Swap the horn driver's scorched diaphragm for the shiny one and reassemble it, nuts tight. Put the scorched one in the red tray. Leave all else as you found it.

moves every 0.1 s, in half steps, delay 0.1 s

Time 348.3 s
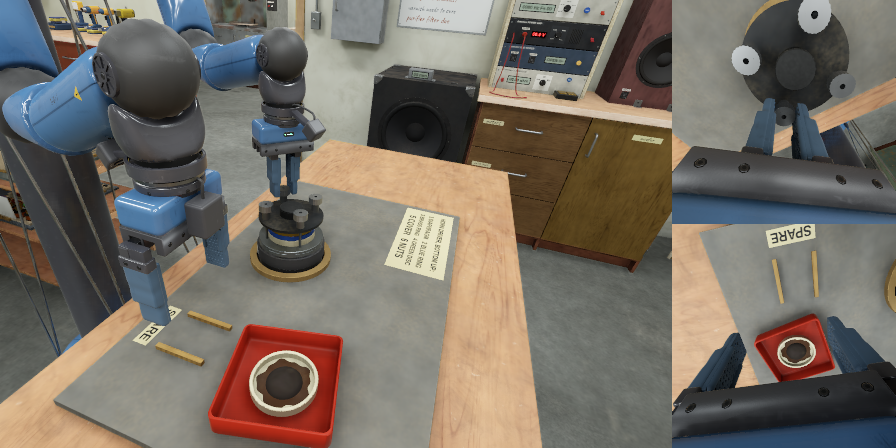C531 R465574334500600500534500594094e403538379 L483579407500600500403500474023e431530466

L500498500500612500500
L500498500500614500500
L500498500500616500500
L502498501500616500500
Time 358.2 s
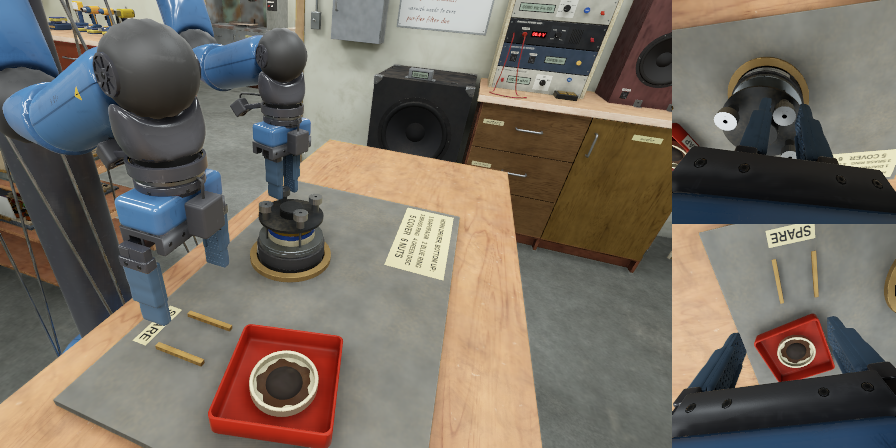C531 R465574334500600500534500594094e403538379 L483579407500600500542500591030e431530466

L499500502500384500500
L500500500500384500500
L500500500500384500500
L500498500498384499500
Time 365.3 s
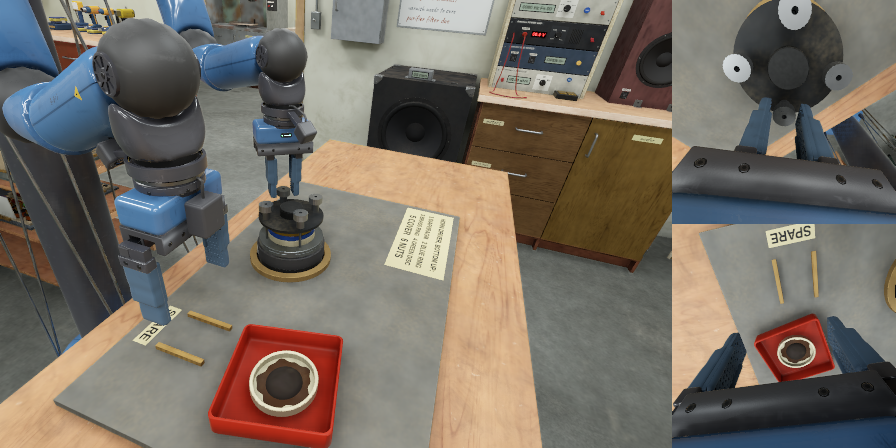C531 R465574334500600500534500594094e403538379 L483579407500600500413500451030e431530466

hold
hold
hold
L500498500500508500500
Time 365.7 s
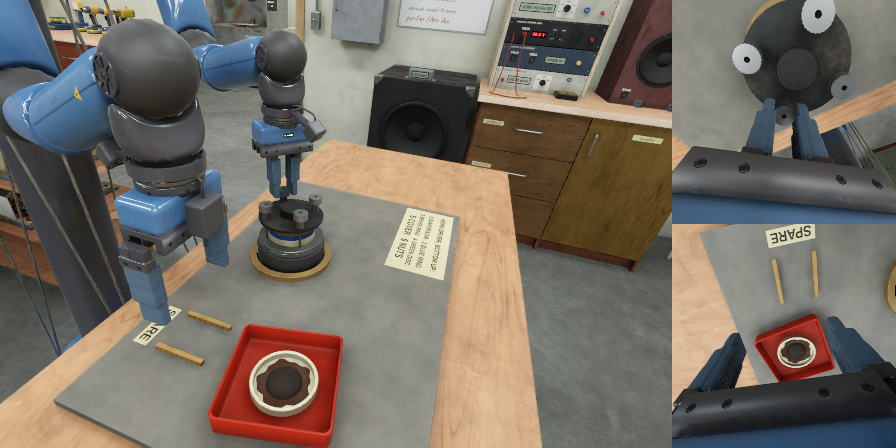C531 R465574334500600500534500594094e403538379 L483579407500600500414500450023e431530466

L500498500500550500500
L500498500500594500500
L500498500500612500500
L500498500500614500500
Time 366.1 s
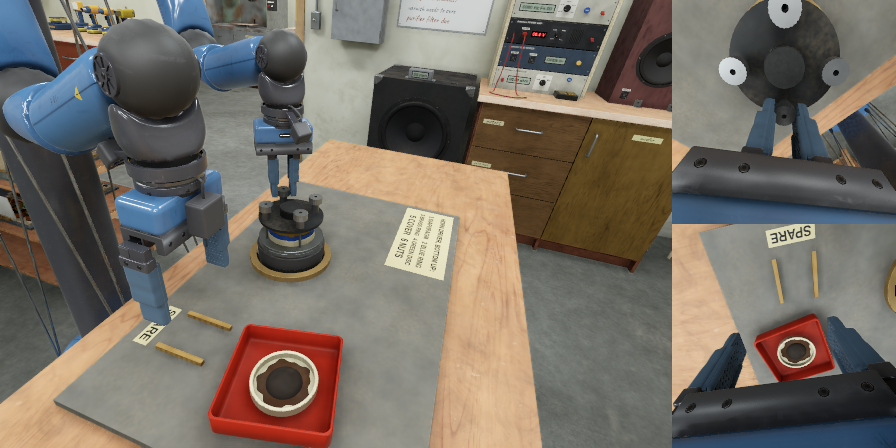C531 R465574334500600500534500594094e403538379 L483579407500600500400500496023e431530467

L500498500500614500500
L500498500500616500500
L500498500500616500500
L500498500500616500500
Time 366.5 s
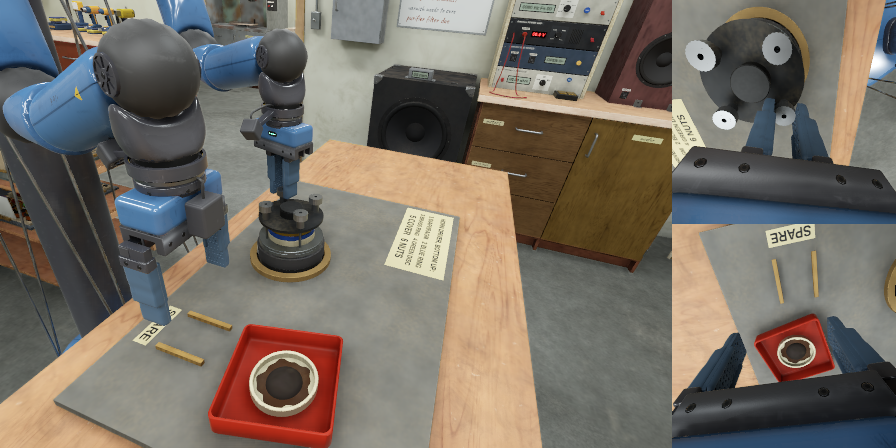C531 R465574334500600500534500594094e403538379 L483579407500600500434500575023e431530467

L500498500501616498500
L500498500501616498500
L500498500501616498500
L500498500501616498500
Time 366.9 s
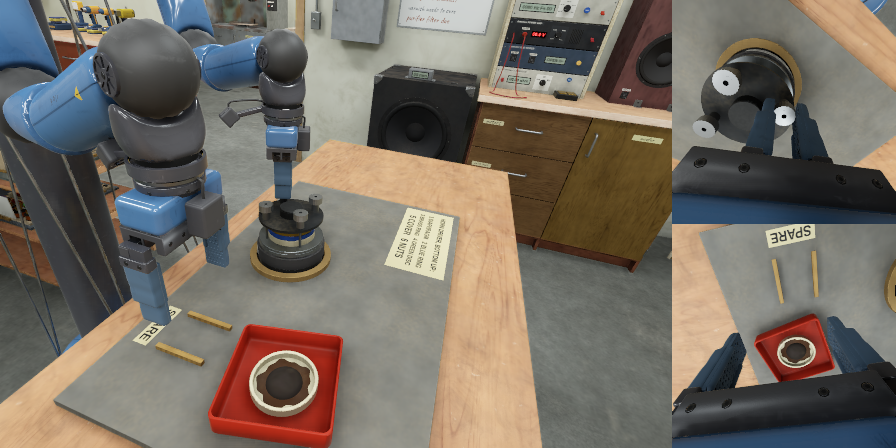C531 R465574334500600500534500594094e403538379 L483579407500600500517500599023e431530467

L500498500501616498500
L500498500501614498500
L500498500501616498500
L500498500501616498500
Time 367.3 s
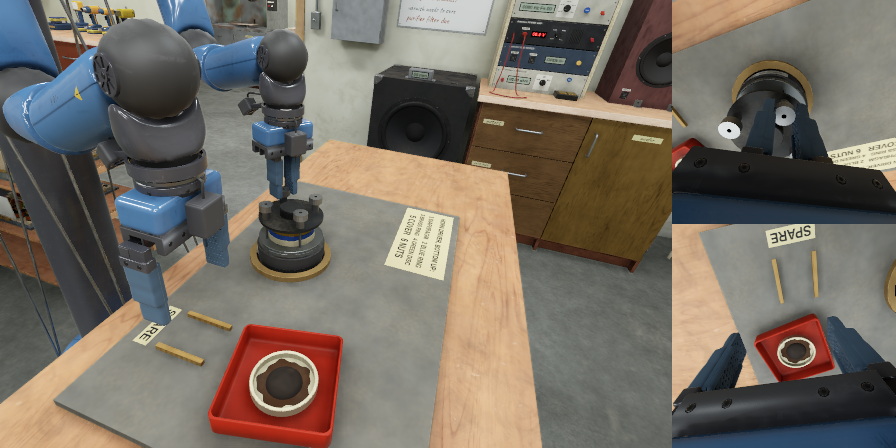C531 R465574334500600500534500594094e403538379 L483579407500600500587500549023e431530466

L500498500501616498500
L500498500501616498500
L500498500501614498500
L500498500499614497500
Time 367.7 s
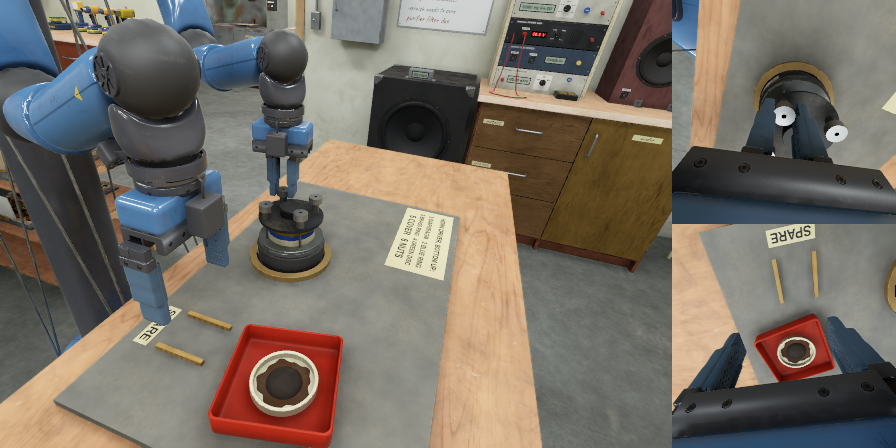C531 R465574334500600500534500594094e403538379 L483579407500600500593500463023e431530466

L500498500498616499500
L500498500500616500500
L500498500498614499500
L500498500498604499500
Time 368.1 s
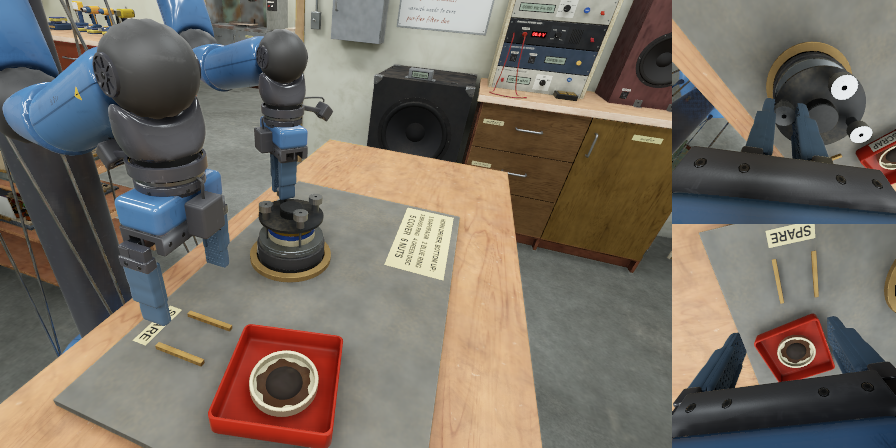C531 R465574334500600500534500594094e403538379 L483579407500600500520500402023e431530466

L500498500498566499500
L500498500498526499500
hold
hold
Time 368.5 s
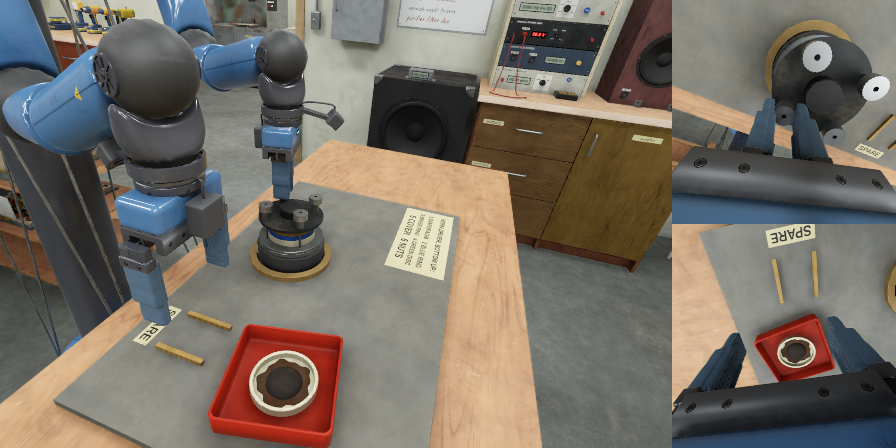C531 R465574334500600500534500594094e403538379 L483579407500600500490500400023e431530466

L500498500498502499517
hold
hold
hold
hold
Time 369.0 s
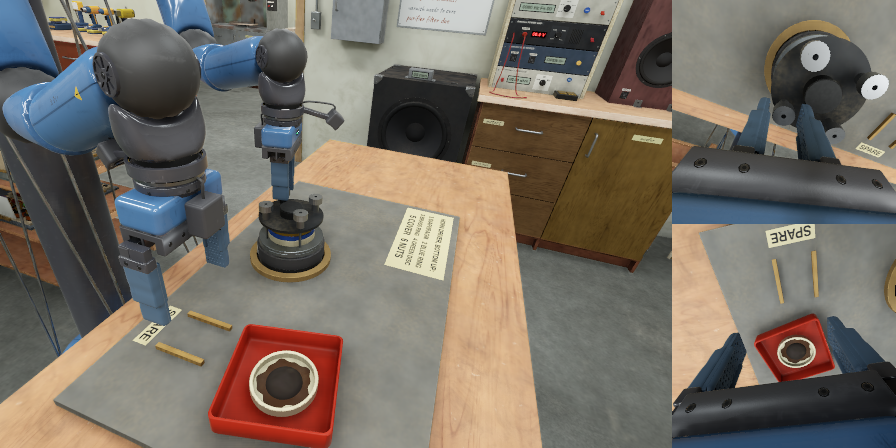C531 R465574334500600500534500594094e403538379 L483579407500600500489500401040e431530466

L500502500500500500500
L500498500
L500488500
L501476503500496500500
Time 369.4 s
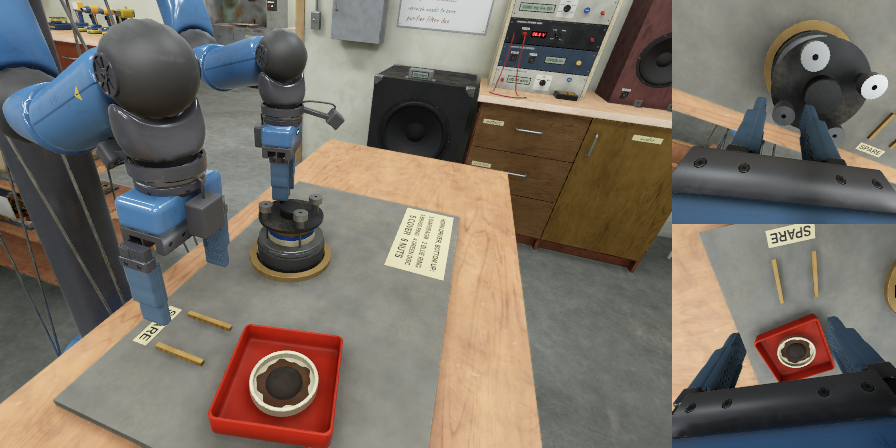C531 R465574334500600500534500594094e403538379 L483578407500600500489500401040e431530466

L506460510500480500500
L514452524500460500540
L531468550500440500540
L548488574500428500540
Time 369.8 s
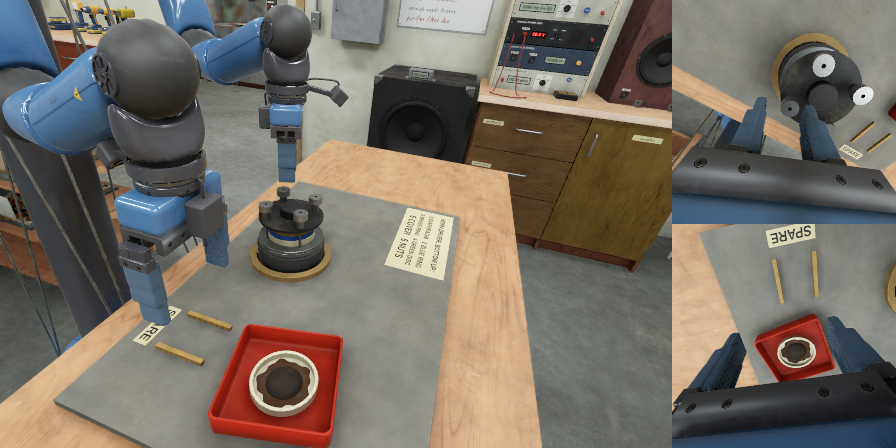C531 R465574334500600500534500594094e403538379 L487570413501600500519500402040e432530468

L554498582500422500540
L552500578500420500540
L543500566500422500540
L535500552500424500528
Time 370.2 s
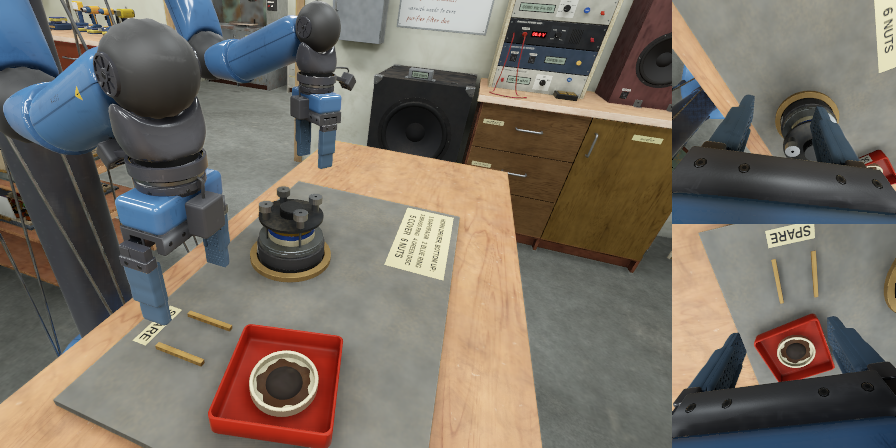C531 R465574335500600500534500594094e403538379 L499569431501600499577499436080e435532475

L521500535500430500500
L511500520500444500500
L507498508502468501500
L503498502502488501500
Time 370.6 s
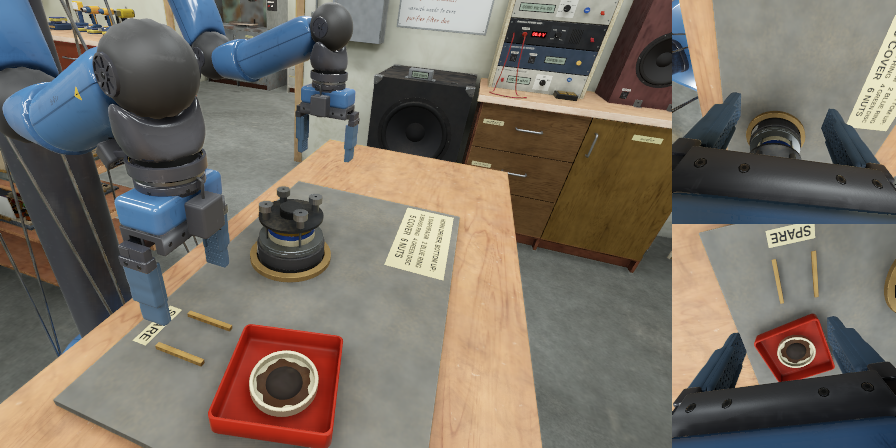C531 R465574334500600500534500594094e403538379 L502570435500600500594500465093e437532477

hold
hold
hold
hold
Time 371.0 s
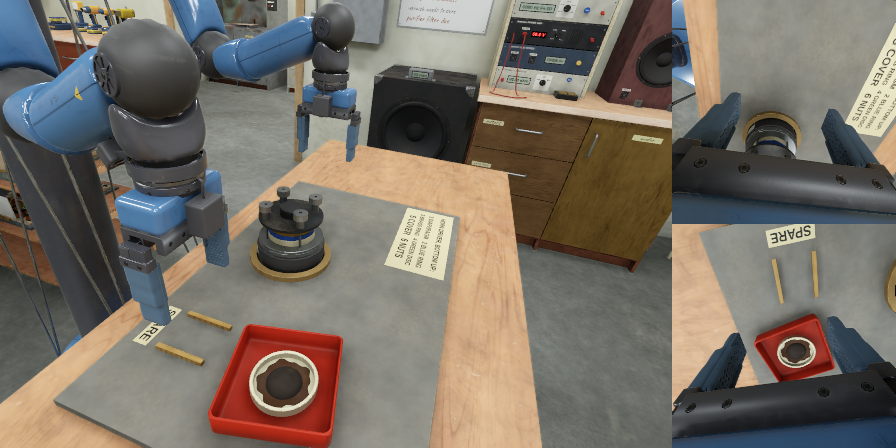C531 R465574334500600500534500594094e403538379 L502569435500600500594500466093e437531477

hold
hold
hold
hold
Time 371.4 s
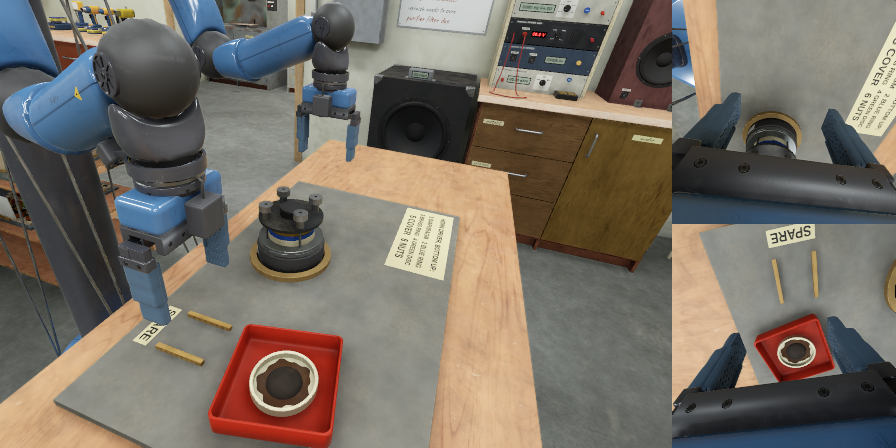C531 R465574334500600500534500594094e403538379 L502569435500600500594500466093e437531477

done
